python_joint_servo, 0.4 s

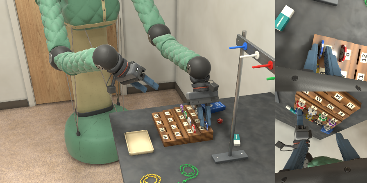R joints 54 5 -14 62 -121 92 79, 1030 -51 191, 11 73 -68, -81 -32 -48, 59. L joints 59 -2 -11 41 10 -70 -3, 1151 121 58, 46 -10 -88, -21 -98 0, 15. Torso joints 695. Camera 2045 -496 774, -82 32 -47, 38 92 -4
right.servo_j([0.943, 0.088, -0.248, 1.079, -2.105, 1.609, 1.378])
right.gripper.move(0.059)
left.servo_j([1.023, -0.036, -0.200, 0.714, 0.175, -1.230, -0.057])
left.gripper.move(0.015)
torso.move(0.695)

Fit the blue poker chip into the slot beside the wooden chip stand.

right.servo_j([0.942, 0.088, -0.248, 1.081, -2.105, 1.610, 1.379])
left.servo_j([1.017, -0.034, -0.201, 0.738, 0.174, -1.248, -0.054])
